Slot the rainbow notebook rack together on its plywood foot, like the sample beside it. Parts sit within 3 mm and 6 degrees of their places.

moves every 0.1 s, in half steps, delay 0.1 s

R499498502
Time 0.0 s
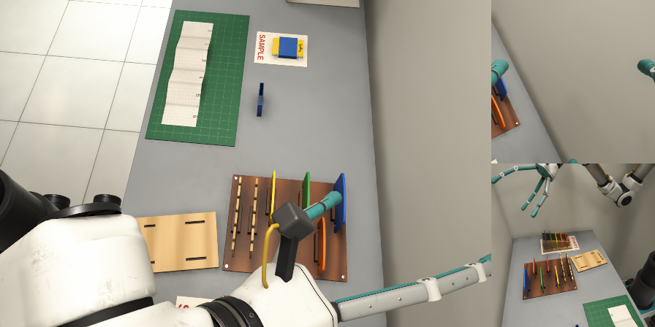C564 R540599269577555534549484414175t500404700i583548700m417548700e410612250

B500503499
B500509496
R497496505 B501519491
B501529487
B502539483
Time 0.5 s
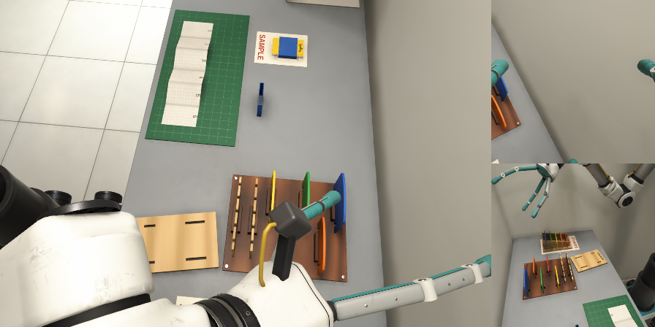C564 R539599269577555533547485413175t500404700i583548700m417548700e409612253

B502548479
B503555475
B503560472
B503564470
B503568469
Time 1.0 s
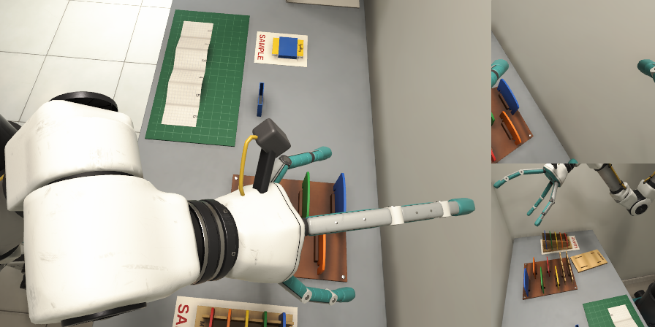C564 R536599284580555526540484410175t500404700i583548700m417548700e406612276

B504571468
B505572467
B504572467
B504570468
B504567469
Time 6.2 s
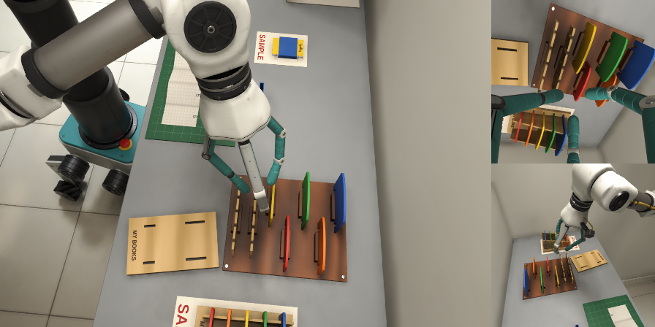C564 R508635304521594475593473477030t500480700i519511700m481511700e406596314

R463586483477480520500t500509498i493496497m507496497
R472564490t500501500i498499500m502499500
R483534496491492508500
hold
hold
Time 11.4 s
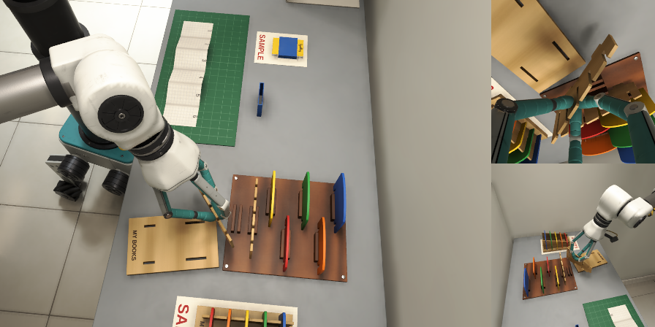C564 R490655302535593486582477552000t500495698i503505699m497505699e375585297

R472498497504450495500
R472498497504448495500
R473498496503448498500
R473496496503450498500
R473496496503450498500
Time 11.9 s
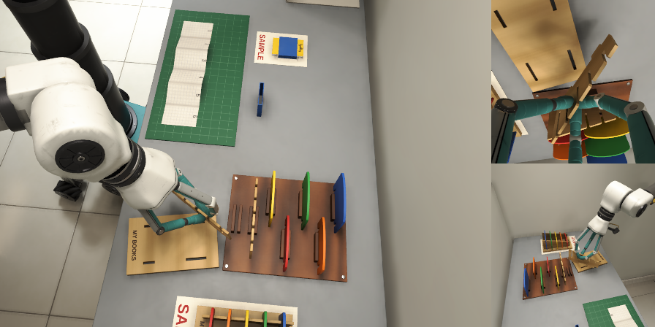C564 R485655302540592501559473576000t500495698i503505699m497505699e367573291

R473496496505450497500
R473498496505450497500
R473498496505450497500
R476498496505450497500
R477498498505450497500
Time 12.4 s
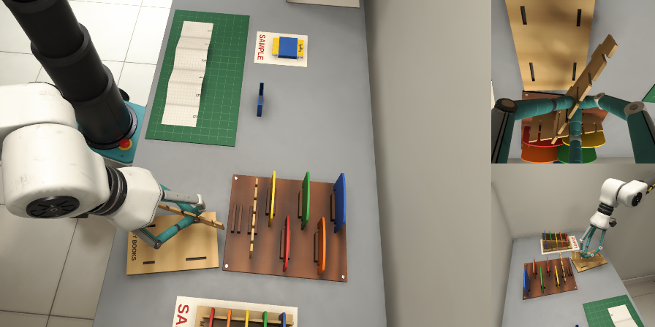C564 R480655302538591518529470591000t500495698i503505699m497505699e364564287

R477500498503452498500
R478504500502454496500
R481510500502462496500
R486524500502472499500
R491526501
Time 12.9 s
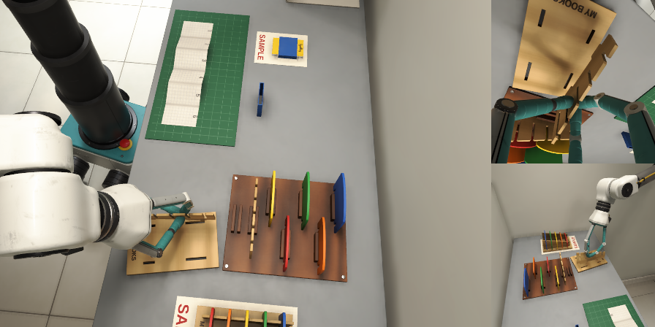C564 R476656301532589531498467594000t500495698i503505699m497505699e365561285

R495520503500492500500
hold
hold
hold
hold
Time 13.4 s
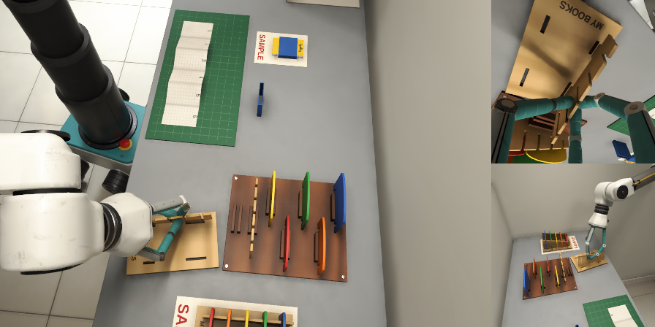C564 R474660302530589534491467594000t500495698i503505699m497505699e366563286

R499500503
R499504503497502499500
R499508503
R499508503
R499506503
hold
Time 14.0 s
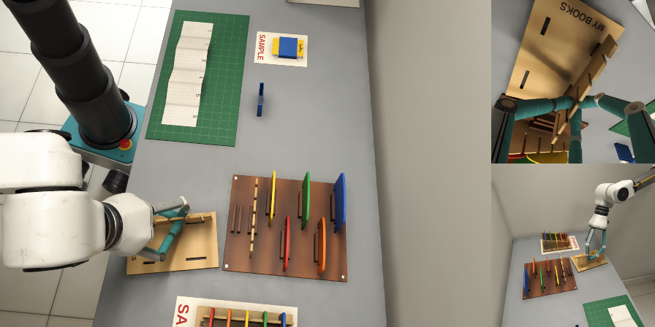C564 R475661301531589533492468594000t500495698i503505699m497505699e366564286

hold
R498500501
R500498500
R499498498
R499498498
R499498498497500499500
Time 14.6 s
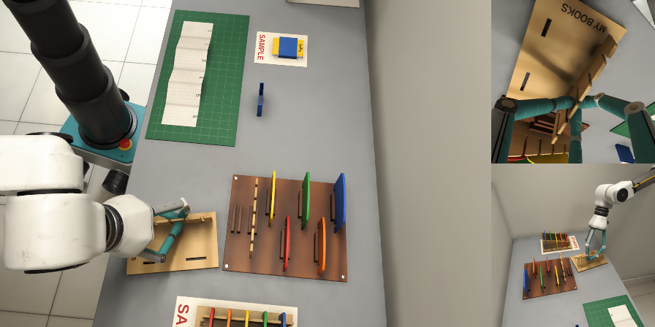C564 R475662301531589533492468594000t500495698i503505699m497505699e366564287

R498498504491500501500
R498498511483500499500
R496498517477500498500
R497498521475500497500
hold
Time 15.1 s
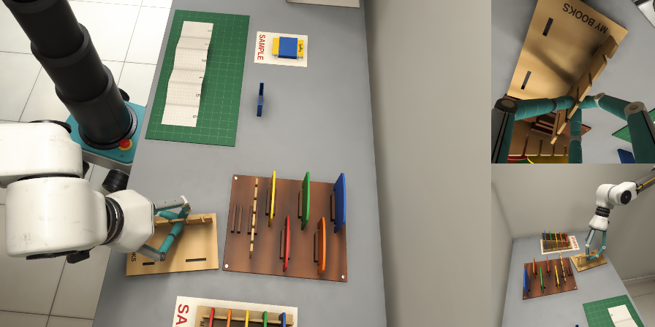C564 R475662301531591527492474596000t500495698i503505699m497505699e366564287

hold
R500498504494500499500
hold
hold
R498498504500500500500
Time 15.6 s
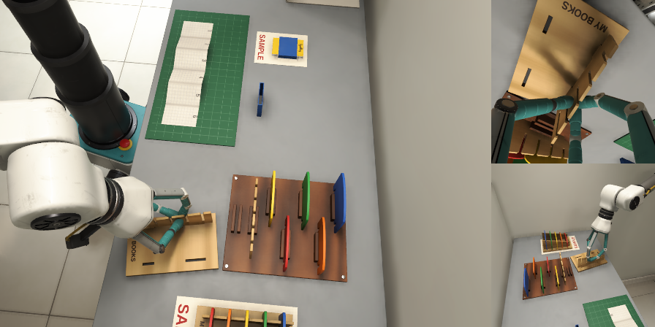C564 R475662302532593519492482598000t500495698i503505699m497505699e365564287

hold
hold
R498502504494500499500
R496504505492500498500
R497508507492500498500
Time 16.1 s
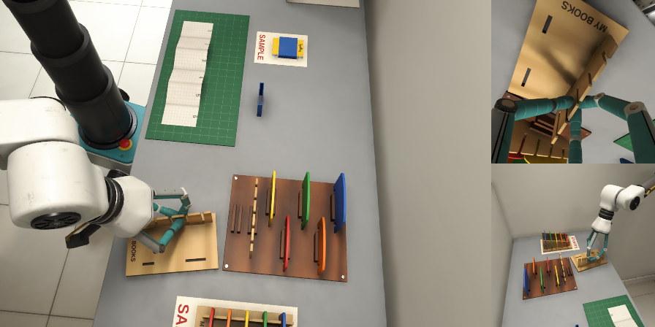C564 R475662302532593519492483598000t500495698i503505699m497505699e364564287

R499510506
R499508503
R499506503
hold
hold
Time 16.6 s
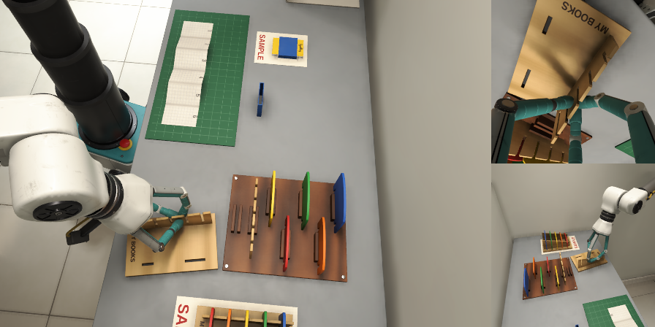C564 R474664303533593516492486599000t500495698i503505698m497506699e364565287

R499502503t500530485i463476476m537476476
R499500503t500511496i486491494m513491494
Rt500499500i500500501m499500500
Rt500499500i501500500m499500500
R500498504t500498500i501500500m499500500
R499494506t500499500i502500499m499500500
R499492506t500495500i505502500m495502500
Rt500489501i508503500m491503500
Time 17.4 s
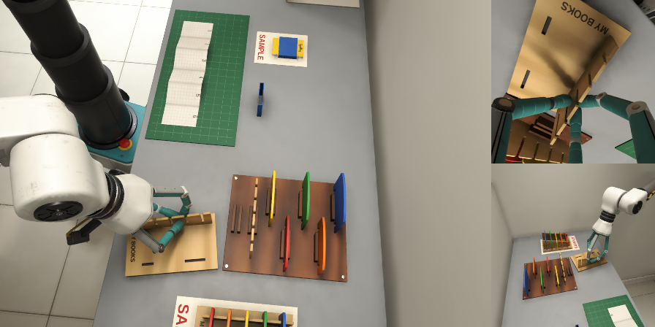C564 R474664303533593516492486599005t500492698i506507699m494507700e364565287

Ri508502500m492502500
Rt500495501
Rm498499500
Ri501500500
R499486503500502500500
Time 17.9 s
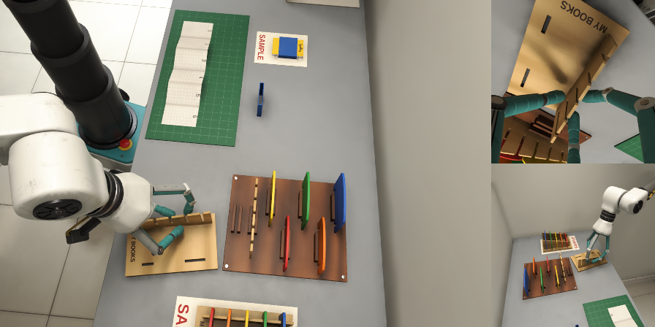C564 R474663303533593516492486599023t500482699i515509699m485509700e364565287

R499466503500506500500
R499450503500514500500t500501500i500499500
R498444504500526500500
R499450506499536498500
R504458507499544498500
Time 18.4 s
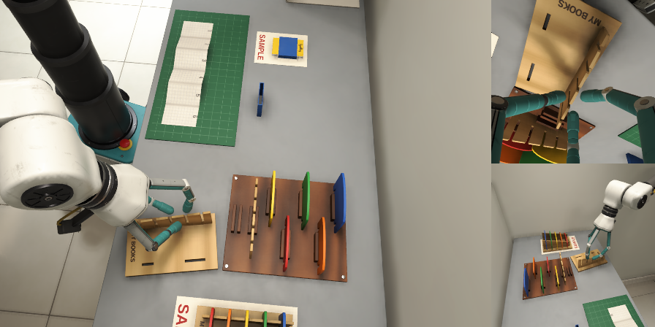C564 R474656303534593513500486599022t500483699i515508699m485509700e363562286

R512470507501548497500
R523480506501550497500
R530490507501550497500
R535494506500550500500
R538496507500550500500
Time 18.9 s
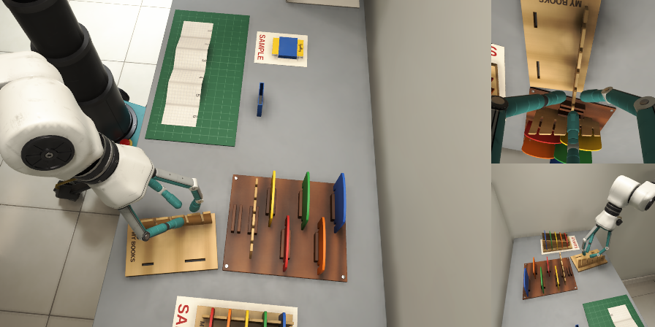C564 R478652303537593501532486594022t500483699i515508699m485509700e362564287

R539498506499550498500
R539498506501550497500
R539498506501550497500
R539498506501550497500
R540496507499550498500
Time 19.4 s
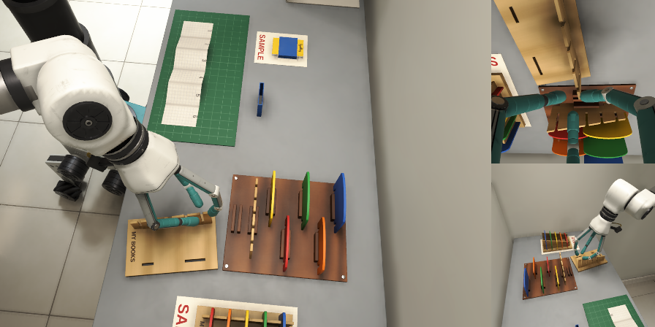C564 R486652302536593489562485577022t500483699i515508699m485509700e369577293

R541498504499550498500
R540498507499550498500
R541498504499550498500
R539498506499550498500
R541496504499550498500
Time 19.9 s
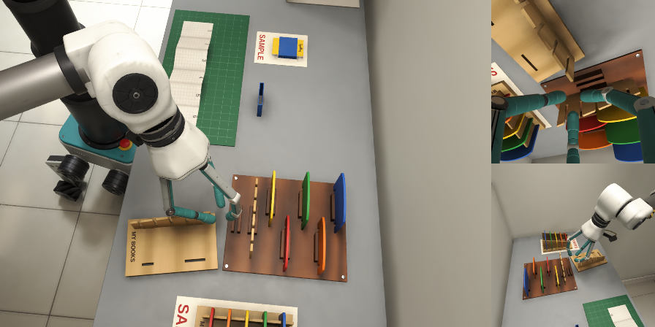C564 R494652302531592477584484551022t500483699i515508699m485509700e381588300

R541496504499550498500
R543496503501550497500
R541498504501550497500
R541498504501550497500
R541498504499548498500
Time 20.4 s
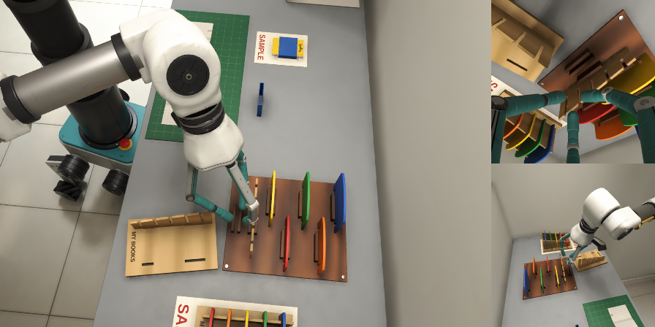C564 R502652302523592468597483519022t500483699i515508699m485509700e395596310

R537504505500544500500
R531514504500538500500
R521518503500528500500
R511512502
hold
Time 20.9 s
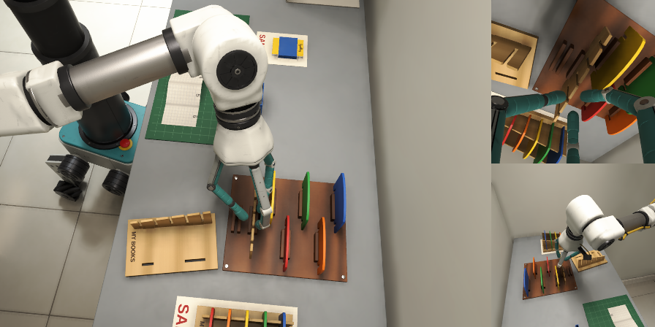C564 R508654301513592464598483493022t500483699i515508699m485509700e408599318

hold
hold
R499510503
R499524503
R497536502
R497538502t500503500i498499500m502499500
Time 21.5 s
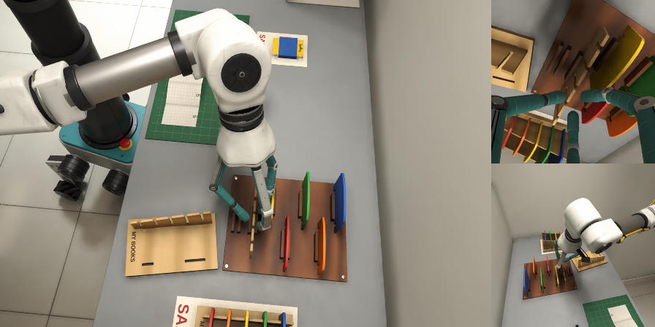C564 R508656302513592463598483491022t500483699i515508699m485509700e409600320

R497528502t500505500i496498500m504497500
R498516504t500505500
Rt500505500i496498500m504497500
Rt500505500i496498500m505498500
Rt500505500m505498500
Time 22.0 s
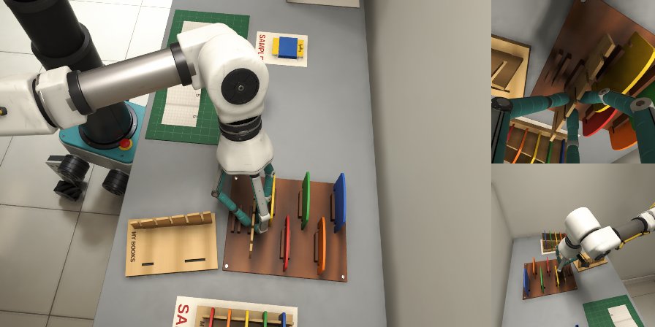C564 R508662302513592463598483491012t500489699i511506699m489506700e408601321

Rt500499500i496498500m505497500
Ri501500500m505496499
Rt500499499i501500500m505496499
Rt500510496i491494496m509494495
Rt500526489i470483485m527483484
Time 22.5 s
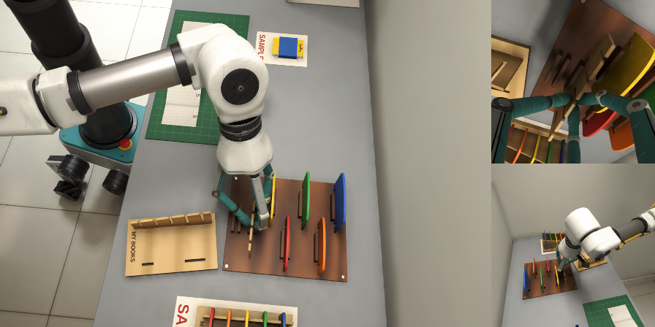C564 R508662302513592463598483491006t500488700i509505699m495504700e408601321

Rt500539480i455474470m543474469
Rt500541478i453473466m546471465
hold
Rt500538480m545471466
R498486501t500538480
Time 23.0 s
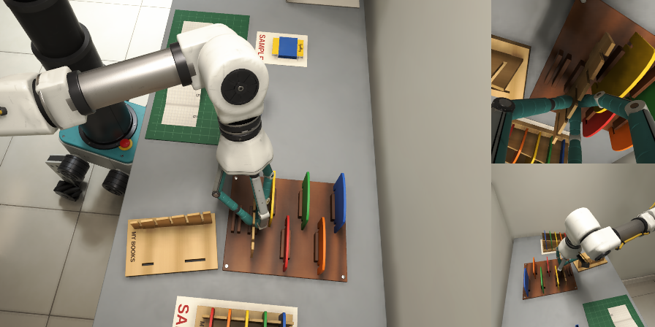C564 R508662302513592463598483491000t500494697i505504698m498504698e408601321

R497468502499498498500
R496452500499494498500e495486477
R490446499498486501500
R482448495497476502500
R476456492498466504500
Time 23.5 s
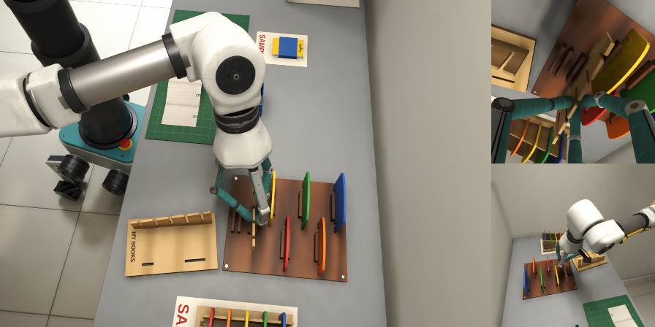C564 R507655301515592463598482496000t500494697i505504698m498504698e407600318

R470462491496458505500
R467464490496454505500
R467466490496452505500
R466466488496452505500
R466468488496450505500
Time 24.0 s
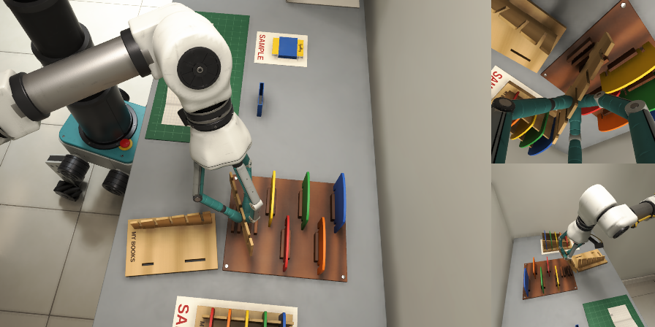C564 R502648299522591466596486525000t500494697i505504698m498504698e398595309

R465470487496450505500
R464478485496450505500
R461486485496450505500
R459492484497452507500
R458494482496452505500
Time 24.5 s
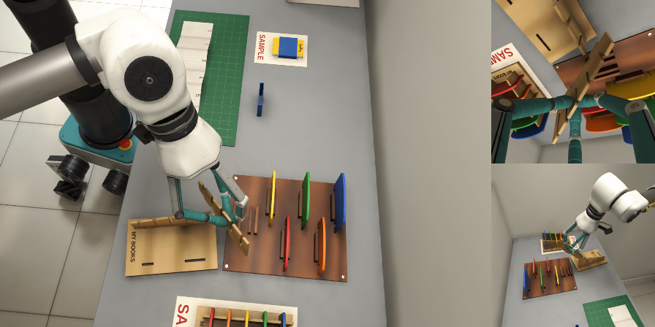C564 R496644296530591473582490556000t500494697i505504698m498504698e386587300

R456496483498452504500
R456496483498450504500
R458498482496450505500
R460502483496450505500
R463510483496450505500
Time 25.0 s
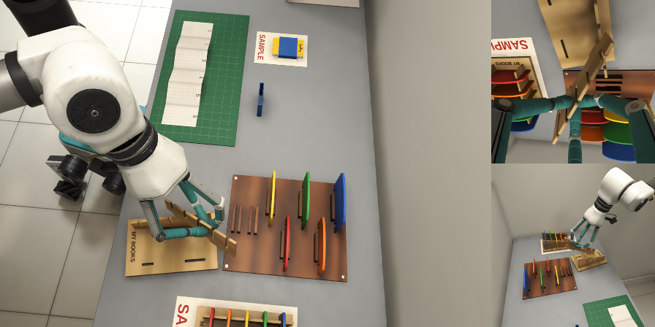C564 R488644293535592482559494580000t500494697i505504698m498504698e374576292

R464516485496450505500
R467522486496452505500
R468526487496452505500
R470528486496452505500
R471528488496450505500
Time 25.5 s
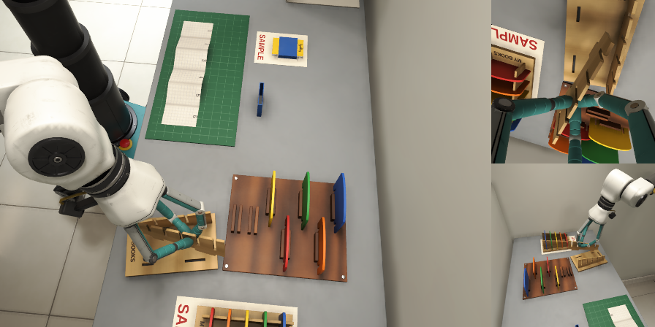C564 R481649290536593491529498596000t500494697i505504698m498504698e366566287

R472530487496452505500
R474530489496456505500
R478534493498464504500
R485538495498474501500
R492534498498486501500
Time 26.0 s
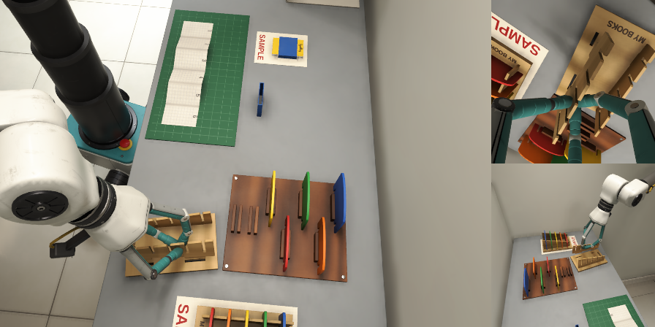C564 R476655288534594500499500600000t500494697i505504698m498504698e363560286

R494524502
hold
hold
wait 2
R499502503
R499506503499502498500
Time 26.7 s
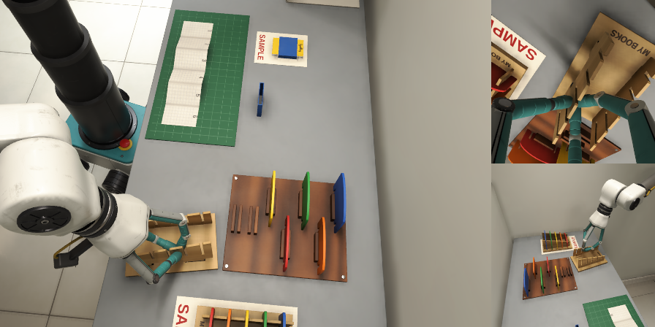C564 R475660288534594501495501600000t500494697i505504698m498504698e364562286

R499510503
R498510504
R499506503
R499504503
hold
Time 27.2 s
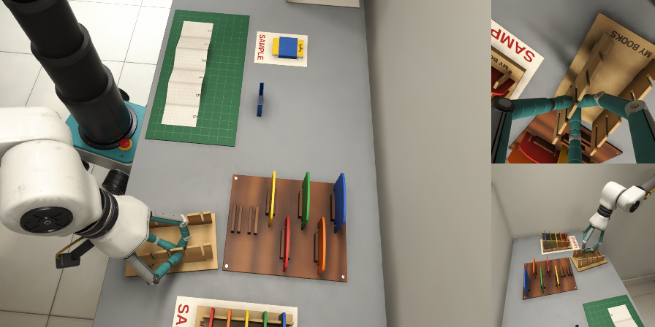C564 R475662288535594500496501600000t500494697i505504698m498504698e364563286

R499498506
R497498507
R498498508
hold
R499498506503500501500
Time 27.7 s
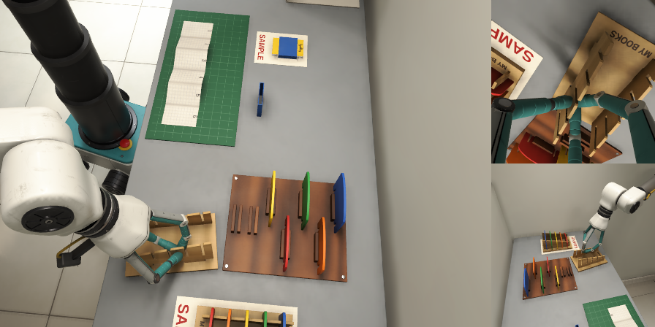C564 R475662288535594500496501600000t500494697i505504698m498504698e363563287

R500500500508500502500
R498500494516500502500
R500500488523500502500
R500500486524500501500
R501498490520500501500
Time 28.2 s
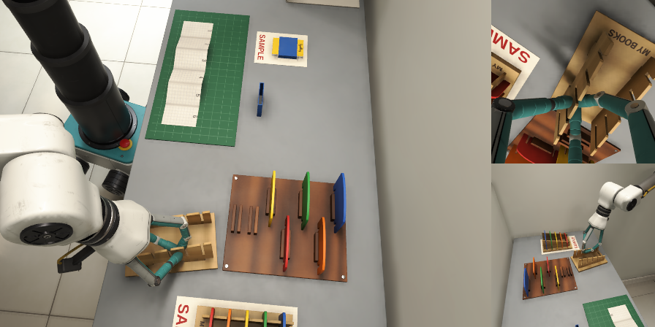C564 R475662288534594507496495600000t500494697i505504698m498504698e364563286

hold
hold
hold
hold
hold
R499502498506500501500
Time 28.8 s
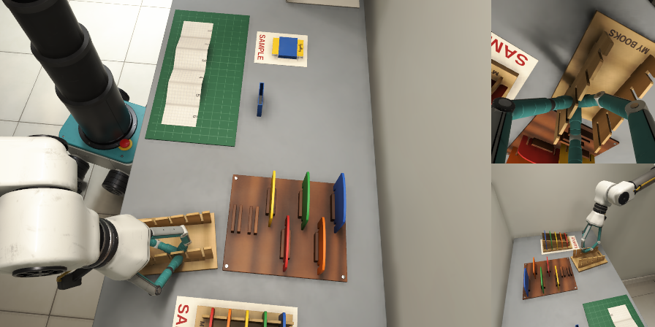C564 R476662287533593515496486599000t500494697i505504698m498504698e365562286

R500506496512500500500
R498508494512500500500
R499510498
hold
R499504503i454472467
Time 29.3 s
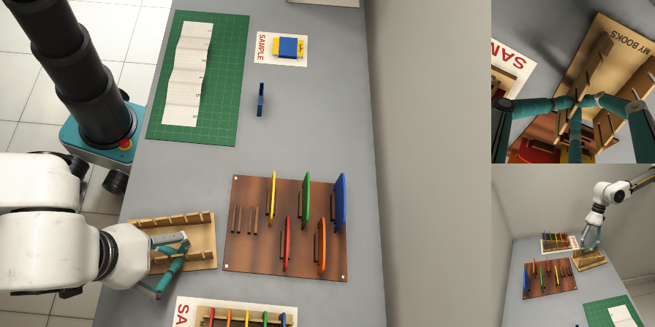C564 R476664286533592520496480598000t500494697i505504698m498505698e366563286

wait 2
Rt500529487i464478478m535477477
R499500503t500510496i487492494m513491494
Rt500499500i500500501m499500500
Rt500499500i501500500m499500500
R498498504t500498500i501500500m499500500
R499494506t500498500i501500499m499500500
Rt500494500i505503499m494502499
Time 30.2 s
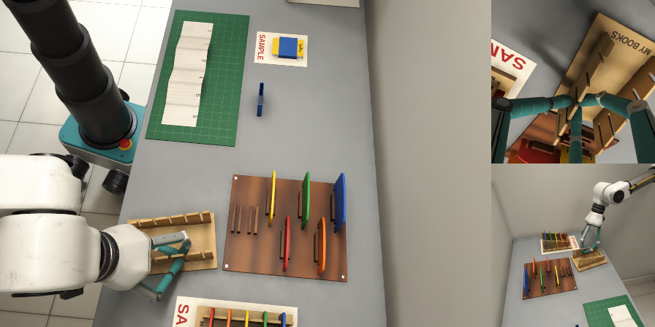C564 R476664286533592520496480598004t500491697i507506699m496507699e367563286

Rt500490501i506503500m488504500
Rt500491502i506503501m490503501
Rt500496502i504501501m494501501
Rt500501502
Rt500502500
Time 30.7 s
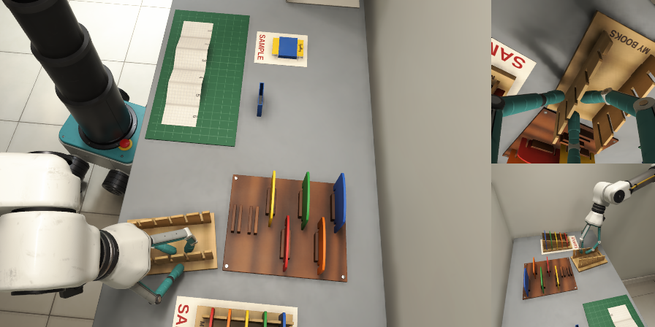C564 R476664286533592520496480598023t500481699i514509699m485510699e367563286

R498482504500502500500t500501500m499500500
R498458504500508500500
R498432504500516500500m500499500
R499414506499528498500
R507416510497538499500
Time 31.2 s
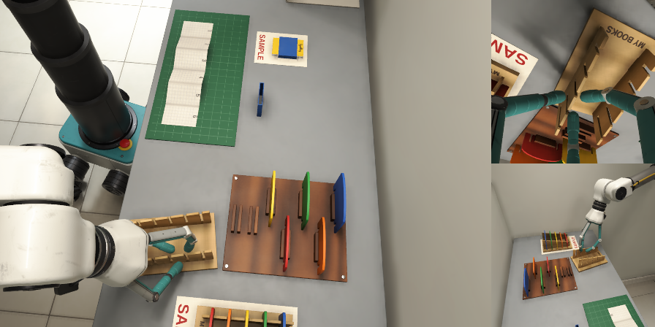C564 R476659286534592519499480598023t500482699i515509699m484509699e365560285

R520426516497546499500
R541446523497550499500
R563468531499554498500
R579484537499554498500
R587494539498554497500
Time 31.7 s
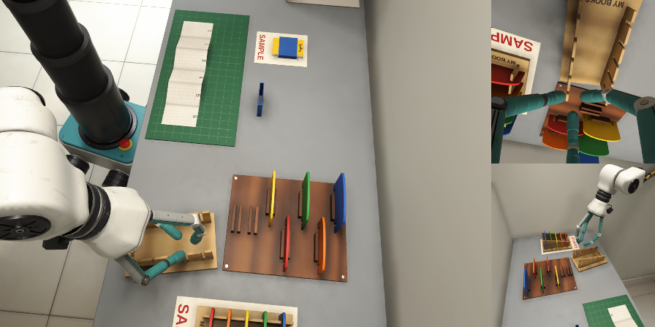C564 R481646288538592507528482594022t500482699i515509699m485508699e364558284

R590496539496554498500
R590496539496554498500
R591496541496554498500
R591498541496552498500
R591498541497552499500
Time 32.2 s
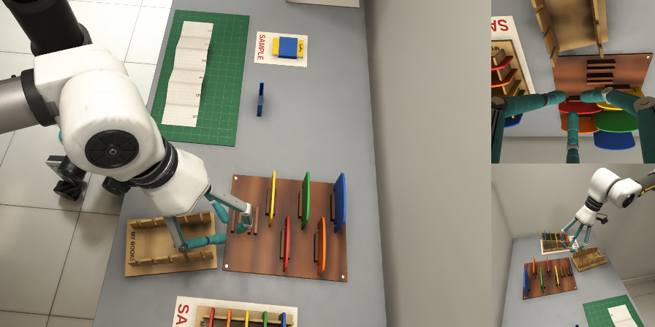C564 R499645294538592491560482578022t500482699i515509699m485508699e380576292

R591496541497552499500
R592496538497554499500
R593498540496554498500
R592496538496554498500
R593496540496552498500
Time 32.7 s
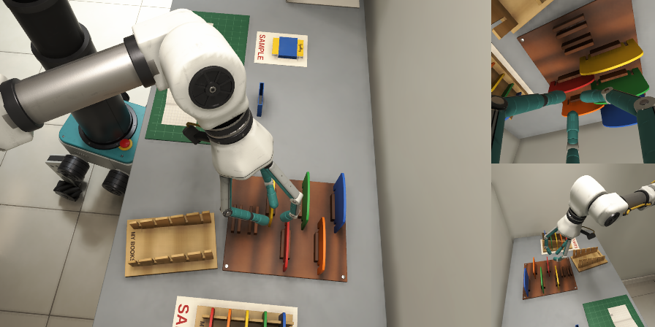C564 R517646300533592477584483551022t500482699i515509699m485508699e403588305

R593496540496552498500
R593496540496552498500
R593498540496552498500
R592498538496552498500
R583504537496548498500
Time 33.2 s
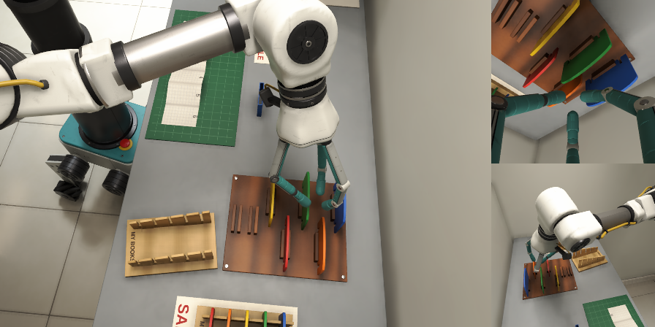C564 R535646307522591465597483518022t500482699i515509699m485508699e429590322

R570512531497540499500
R547516522497530499500
R526512511
hold
hold
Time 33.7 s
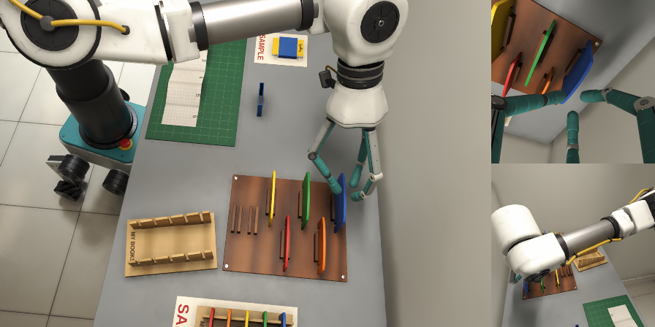C564 R548648312512590459598483492022t500482699i515509699m485508699e447584339

hold
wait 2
R498496504
R497504502
R497516502
R496530500
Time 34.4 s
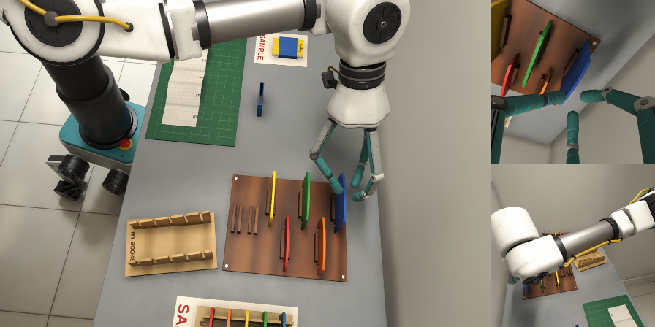C564 R548649312512590458598483492022t500482699i515509699m485508699e448584340

R497538502
R497534502t500505500i496498500m504498500
R497522502
R498510504t500505500m504498500
Rt500505500i496498500m504498500
